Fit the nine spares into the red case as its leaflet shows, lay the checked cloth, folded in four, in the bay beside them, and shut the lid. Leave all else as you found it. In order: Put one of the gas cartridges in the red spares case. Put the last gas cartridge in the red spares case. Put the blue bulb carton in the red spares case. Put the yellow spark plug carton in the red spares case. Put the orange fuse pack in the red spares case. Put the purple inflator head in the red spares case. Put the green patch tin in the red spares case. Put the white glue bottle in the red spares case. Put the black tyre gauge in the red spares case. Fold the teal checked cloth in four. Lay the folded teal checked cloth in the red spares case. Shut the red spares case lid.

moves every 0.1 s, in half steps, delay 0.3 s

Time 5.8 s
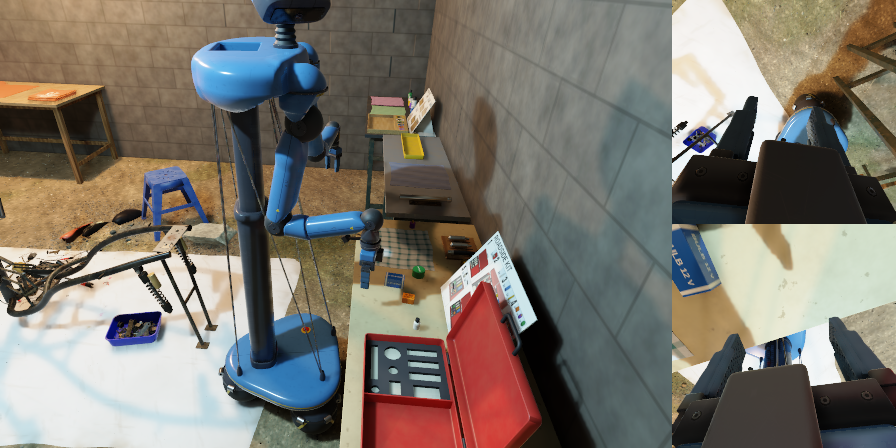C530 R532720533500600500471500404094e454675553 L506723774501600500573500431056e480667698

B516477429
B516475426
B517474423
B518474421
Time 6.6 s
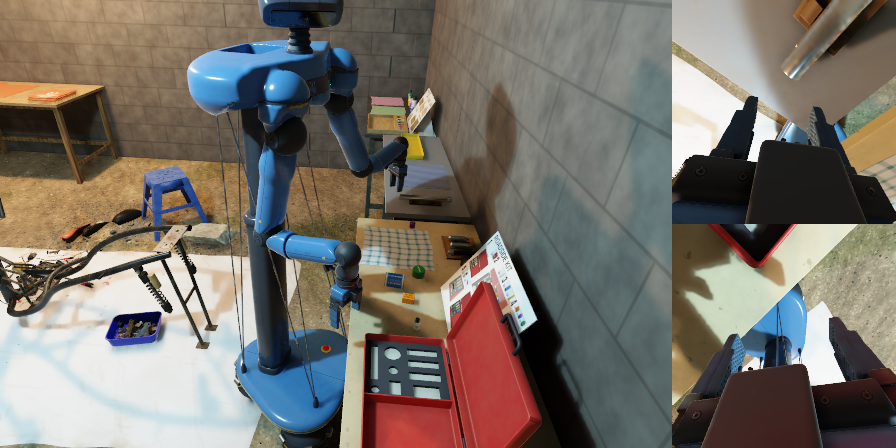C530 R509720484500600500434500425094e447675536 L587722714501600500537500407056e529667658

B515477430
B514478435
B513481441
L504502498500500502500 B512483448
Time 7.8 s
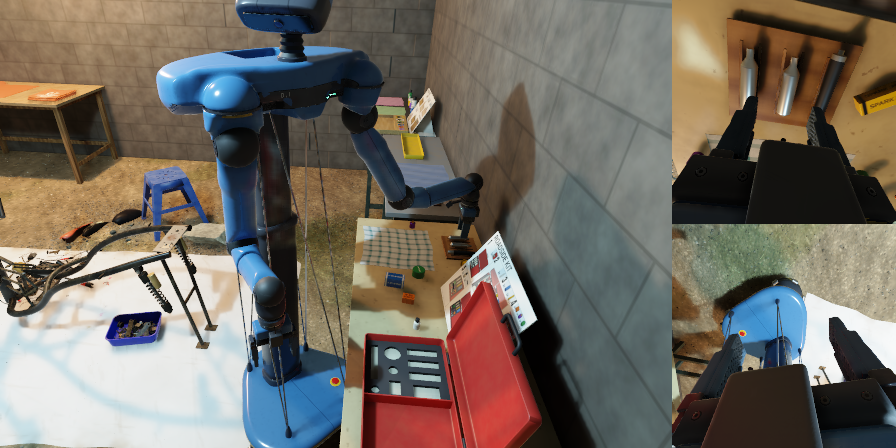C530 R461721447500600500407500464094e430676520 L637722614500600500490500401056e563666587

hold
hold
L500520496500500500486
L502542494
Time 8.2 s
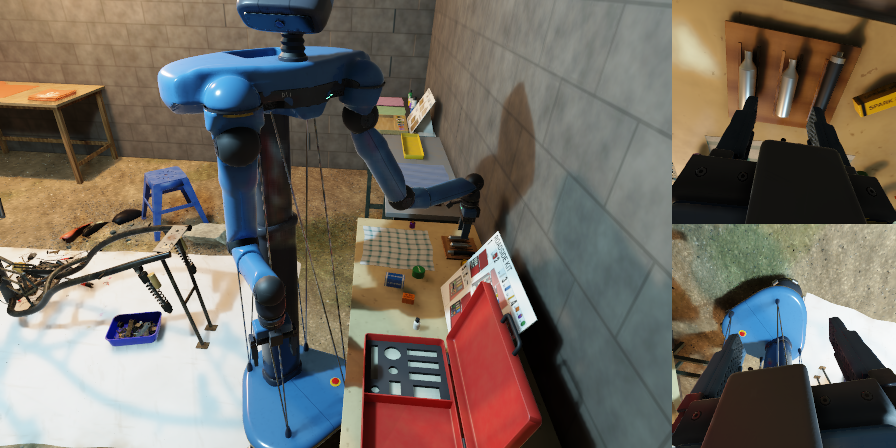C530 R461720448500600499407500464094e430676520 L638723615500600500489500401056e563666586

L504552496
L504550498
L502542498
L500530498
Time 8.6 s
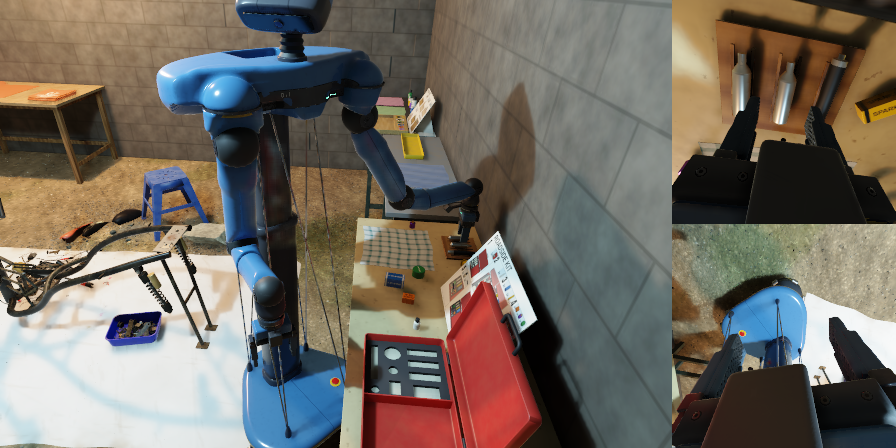C530 R461721447500600500407500464094e430676520 L638729614500600500490500401045e563666586

L500516498
L500504500
hold
L498500500500500500471
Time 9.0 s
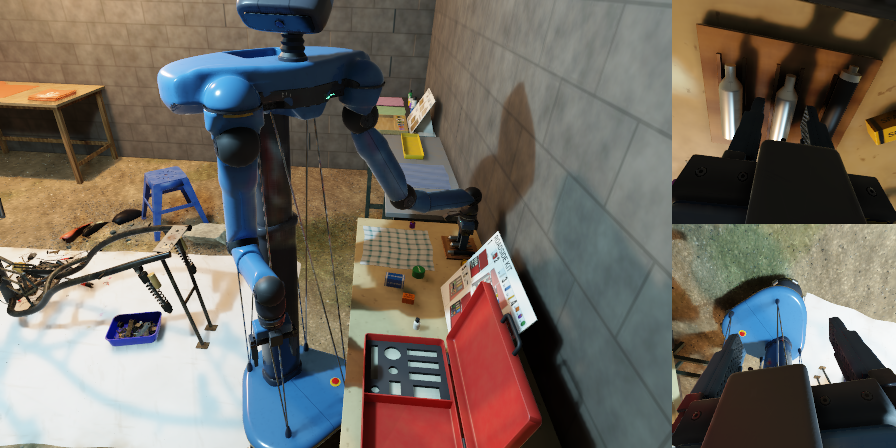C530 R461720448500600500407500464094e430676520 L638737613500600500490500401042e564666586

L498500500
hold
hold
hold
hold
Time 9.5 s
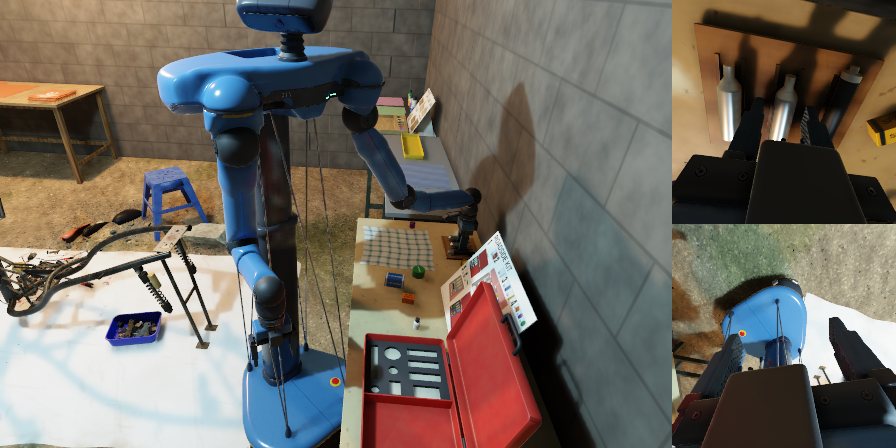C530 R461720447500600500407500464094e430676520 L638737613500600500490500401042e564666586

hold
hold
hold
L500500500500500500490
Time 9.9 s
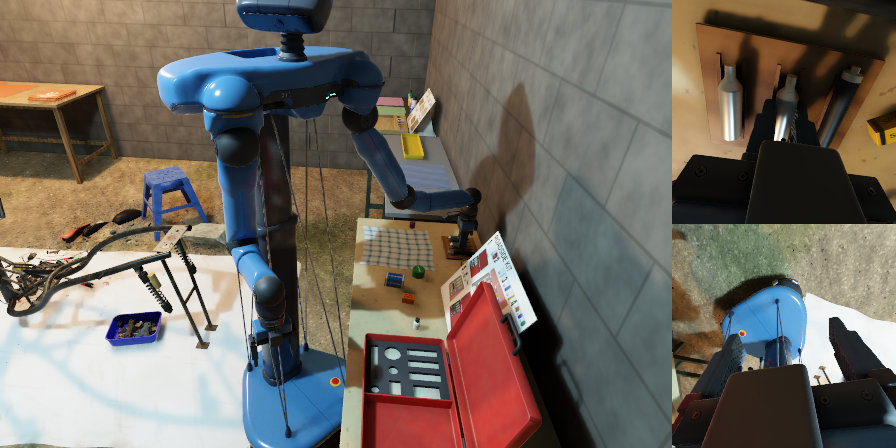C530 R461720447500600500407500464094e430676520 L638737613500600500490500401021e564666586

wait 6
L500474500
L498450496
L484436482
L463436465
L443458445
L429486429
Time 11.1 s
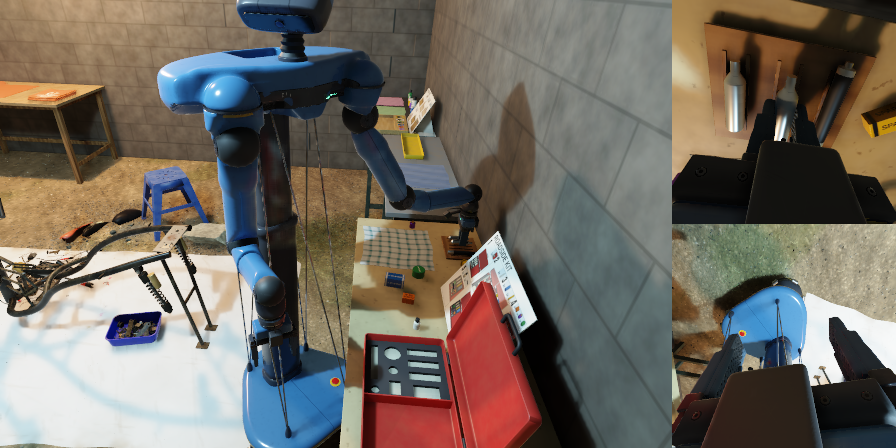C530 R461720448500600500407500464094e430676520 L638732613500600500490500401021e563666586

L424498424
L424500422
L426500420
L430500417
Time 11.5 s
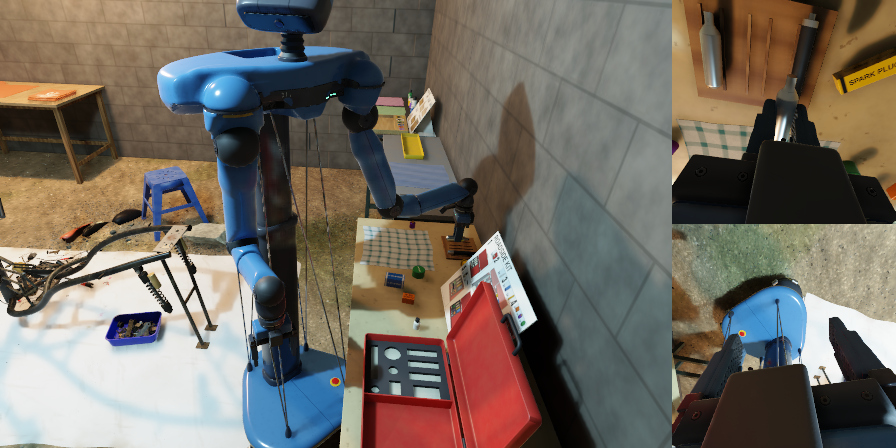C530 R461720447500600499407500464094e430676520 L627723602500600500490500401021e550673579

L434500413
L440500409500498500500
L446500405
L452500401
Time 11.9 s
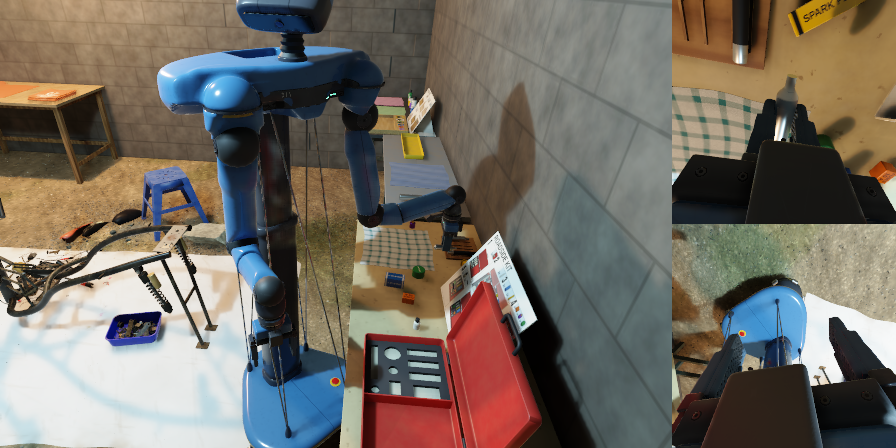C530 R461720447500600500407500464094e430676520 L611722584500600500490500401021e533678572

L458500399
L462500399
L466500397
L468500395
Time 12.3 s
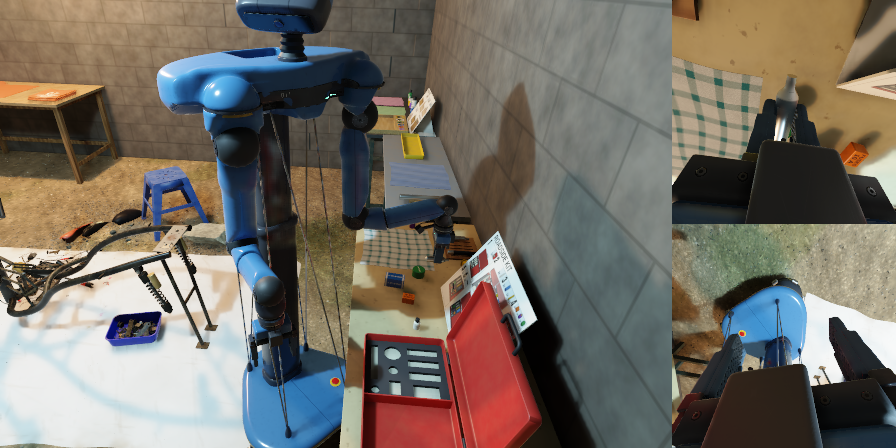C530 R461720447500600500407500464094e430676520 L599722564501600501490501400021e520678570

L470500395
L470500395
L470500395
L470498395
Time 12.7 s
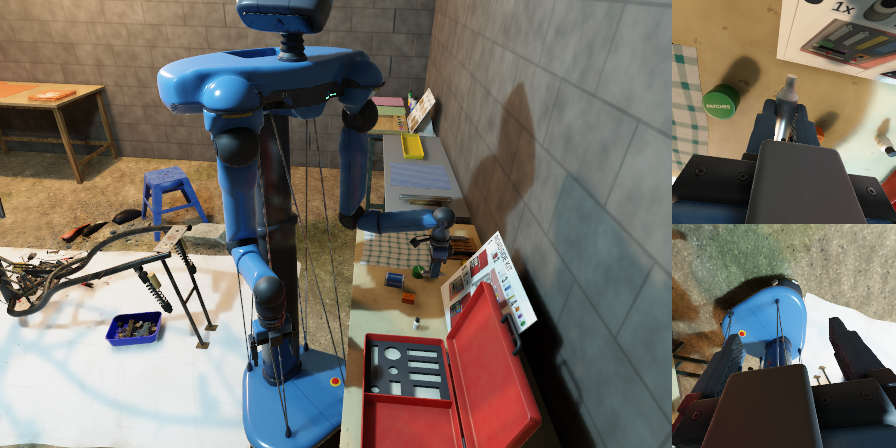C530 R461720448500600500407500464094e430676520 L591722541500600501490501400021e519678571

L470498395
L470498395
L470498393
L470498393
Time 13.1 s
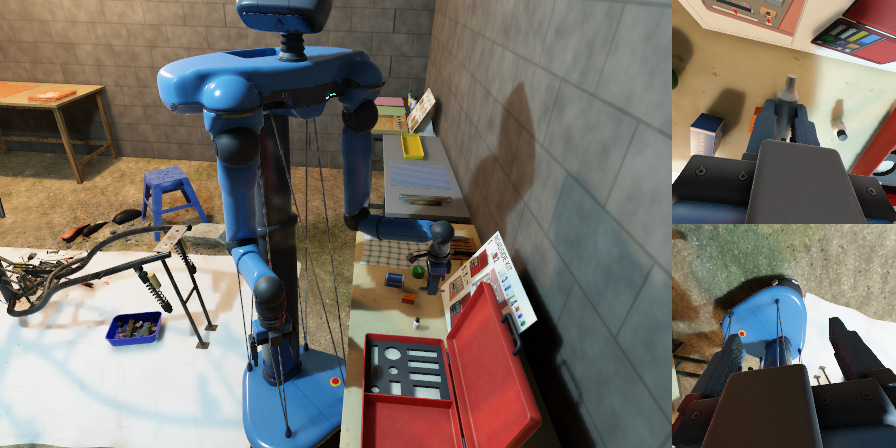C530 R461720447500600500407500464094e430676520 L584722518500600501490501400021e524678568

L470498395
L470500395
L470500395
L472504401
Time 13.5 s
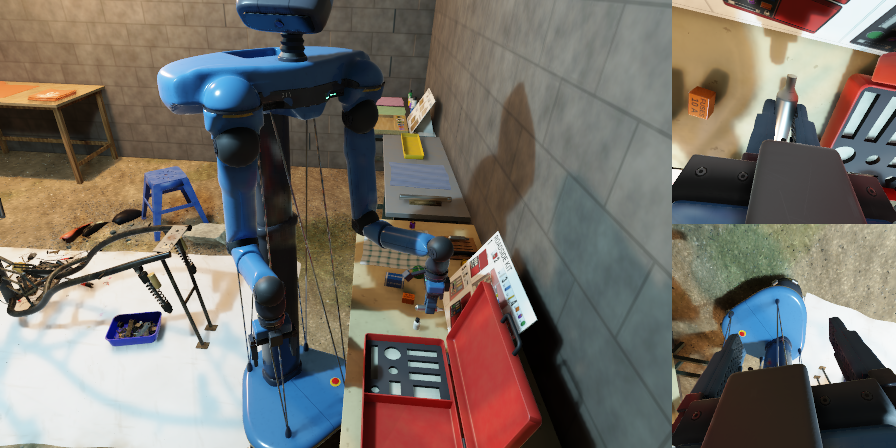C530 R461720447500600499407500464094e430676520 L577721495500600501490501400021e530677558

L479526428
L487548458
L496550482
L500538494
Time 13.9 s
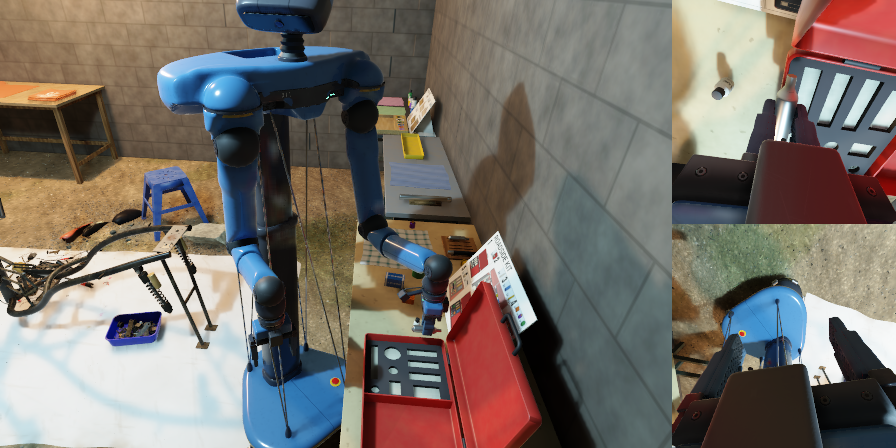C530 R461720447500600500407500464094e430676520 L571722473500600501490501400021e535673543

L500520500
hold
hold
hold
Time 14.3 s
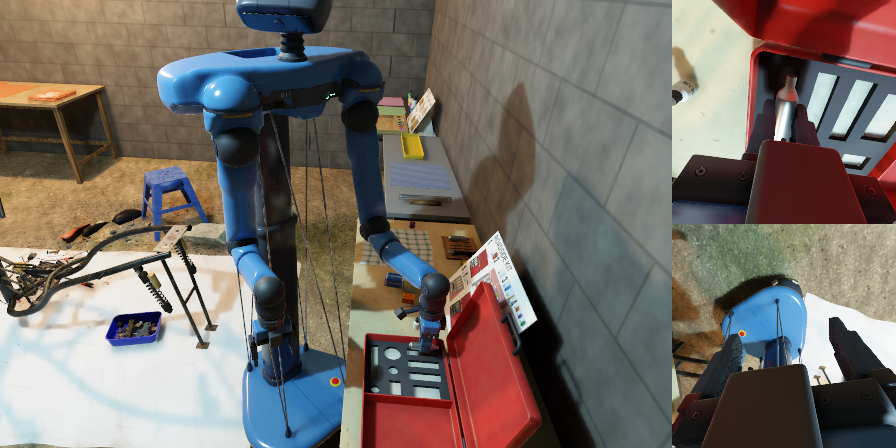C530 R461720447500600500407500464094e430676520 L569732467500600501490501400021e535672539

L500502500
L500504502500500498500
L500506502
L498508502498500498500
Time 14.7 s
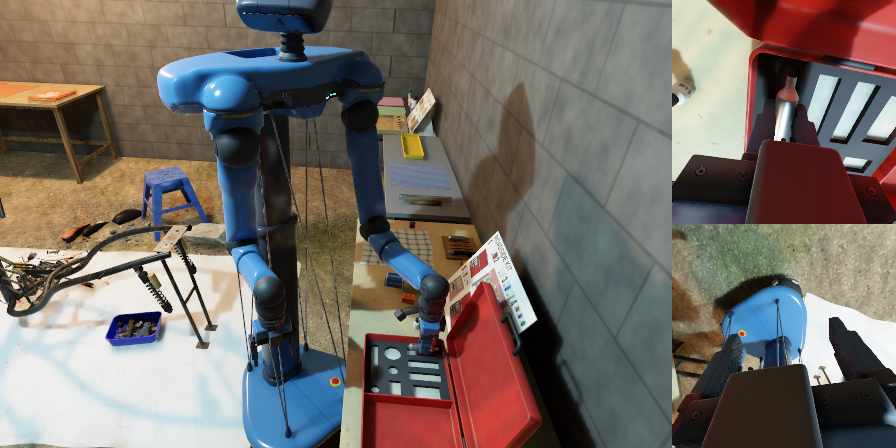C530 R461720447500600500407500464094e430676520 L569732467500600500490500400021e535672539

L498508500
L498508500500500500500
L500508500
L500508500
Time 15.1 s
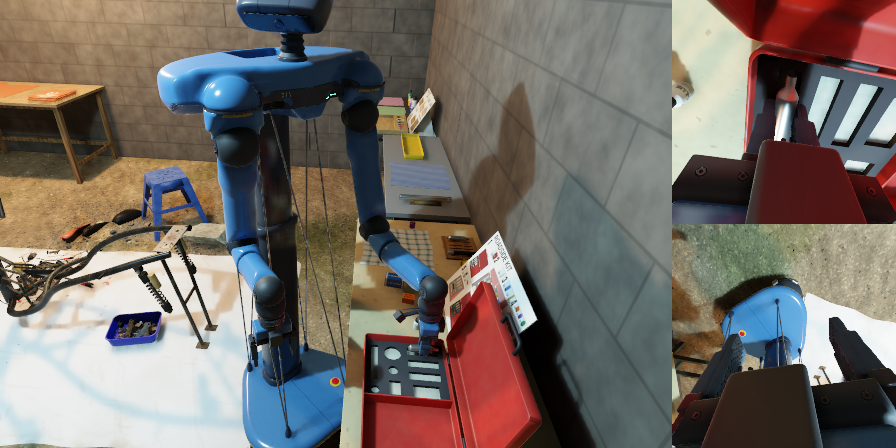C530 R461720447500600500407500464094e430676520 L569734467501600500490500400021e535672540

L500506500
hold
L500500500
hold
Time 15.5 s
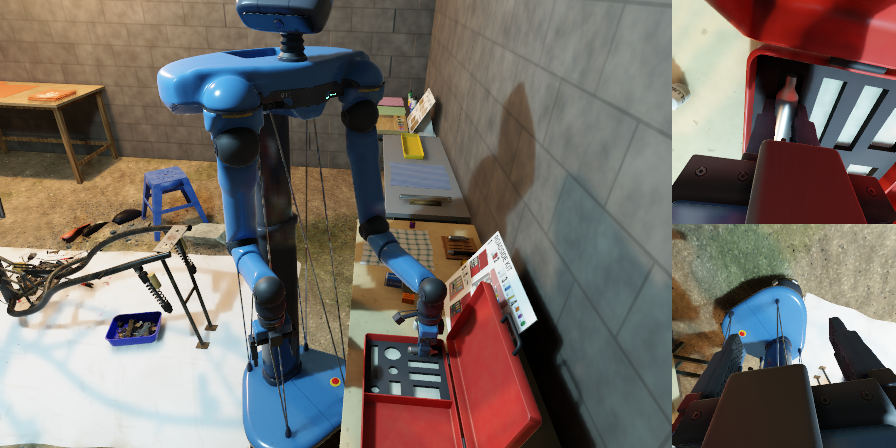C530 R461720447500600500407500464094e430676520 L569736467501600500490500400021e535672540

hold
L500500500500500500510
L500500500500500500507
hold
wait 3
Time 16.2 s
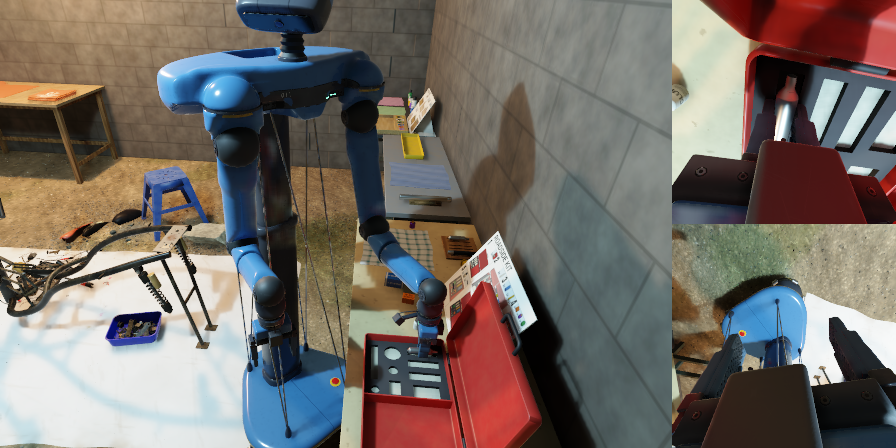C530 R461720447500600500407500464094e430676520 L569736467501600500490500400021e535672540

L500486500
L500462500
L504442512
L513430532
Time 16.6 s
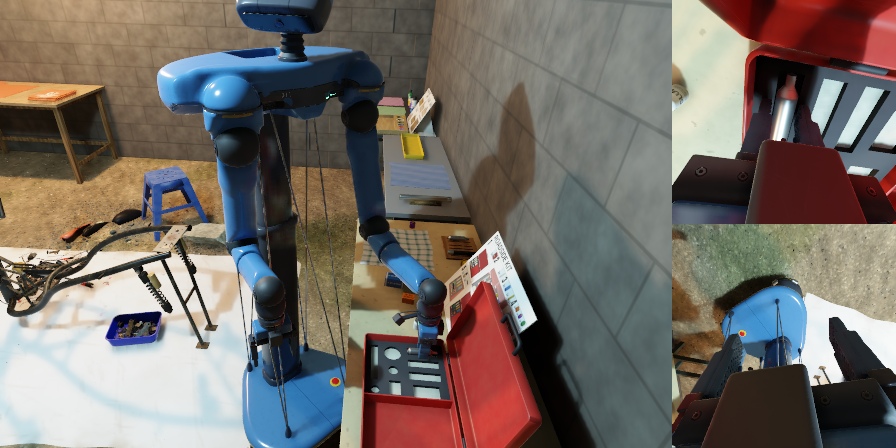C530 R461720447500600500407500464094e430676520 L569736467501600500490500400028e535672540

L525438555
L536462583
L544482597500500500528
L546488601
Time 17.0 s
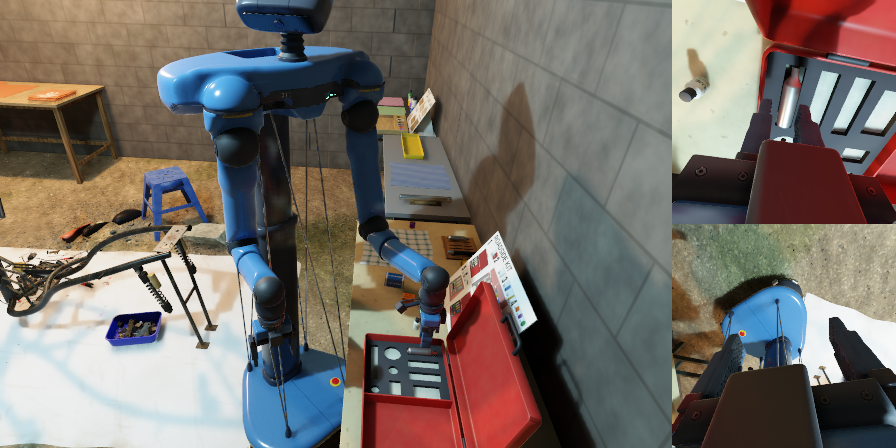C530 R461721447500600500407500464094e430676520 L570725470501600499490500400028e534673542

L544488601502500500500
L542490601
L542492595
L536496583
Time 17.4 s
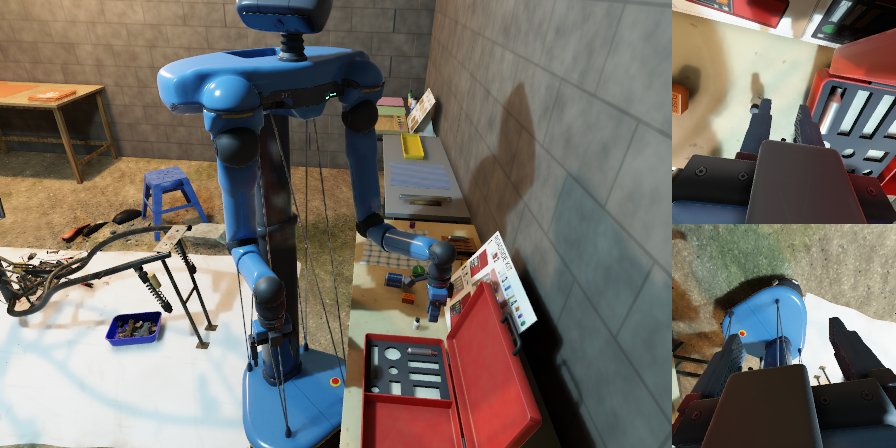C530 R461720448500600500407500464094e430676520 L579719490501600499490499400035e532676554

L529498565
L521498546
L511498526
L504500510
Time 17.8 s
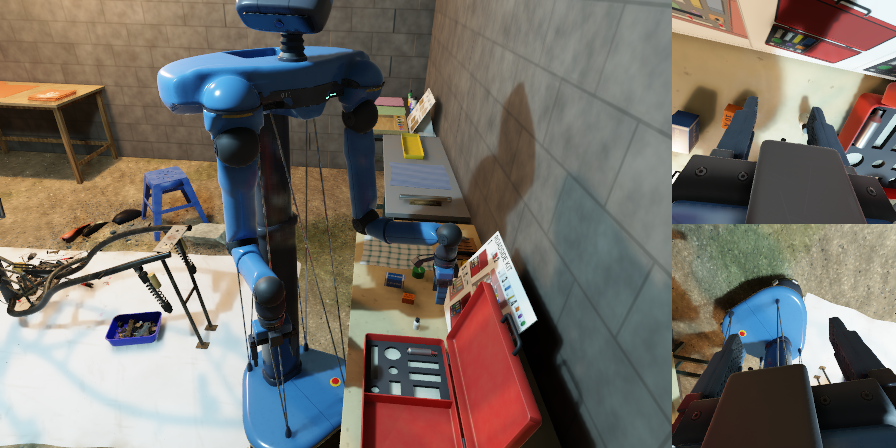C530 R461720447500600500407500464094e430676520 L588717510501600499490499400056e530678562

hold
hold
hold
L506498516
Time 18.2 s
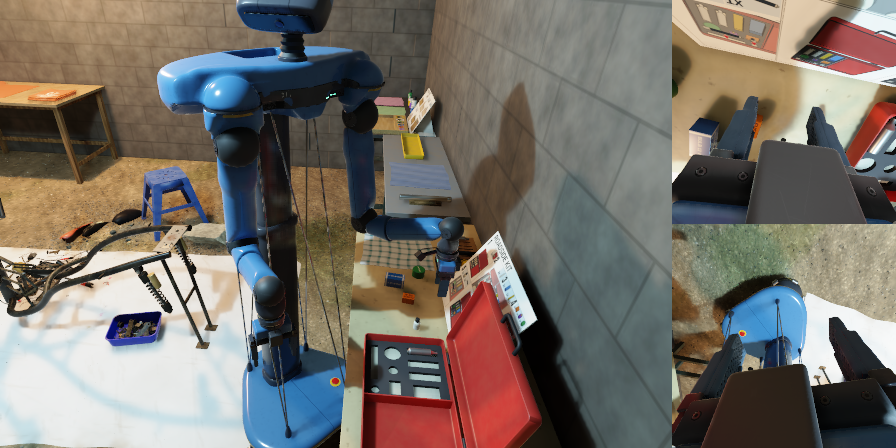C530 R461720447500600500407500464094e430676520 L591717517501600499490500400056e529678564

L515498534
L521498550
L527500563
L534502579500502502500
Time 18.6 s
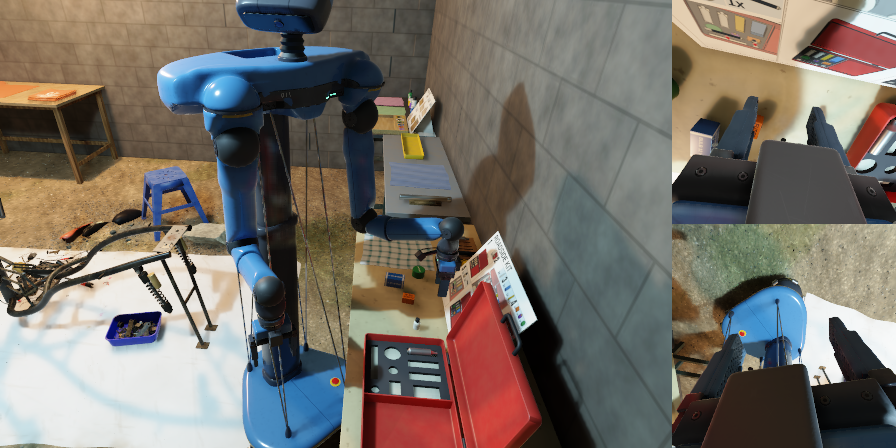C530 R461720447500600500407500464094e430676520 L591717518501600500490500400056e529678564

L540502593
L544502599
L544504599
L544506601
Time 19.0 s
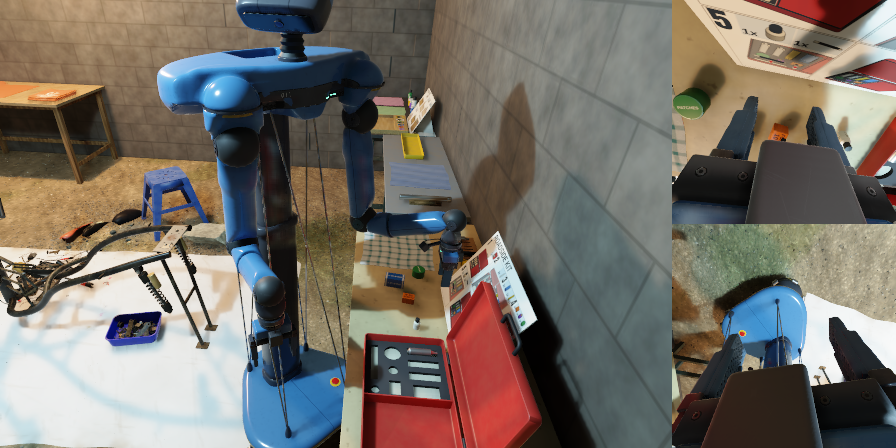C530 R461720447500600500407500464094e430676520 L598717532501600499490499401056e528678567

L544506601
L546504601
L546504601
L546504599
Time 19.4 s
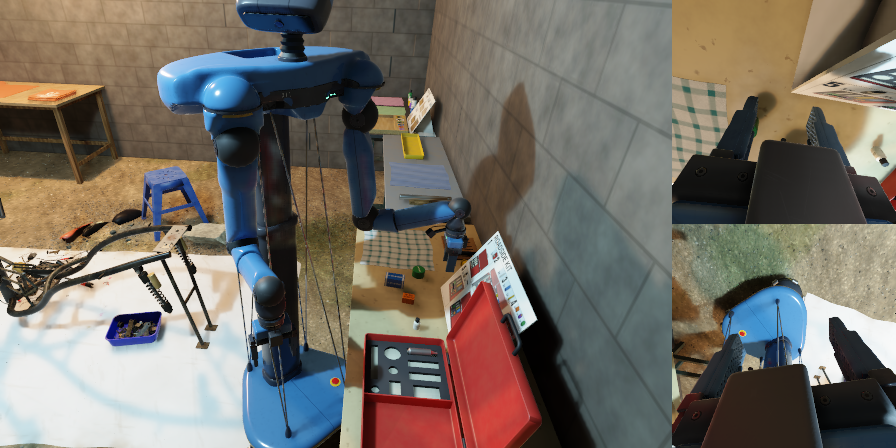C530 R461720447500600500407500464094e430676520 L607718554500600499489499401056e531678569

L546504601
L544504601
L544504601
L546504599502500500500
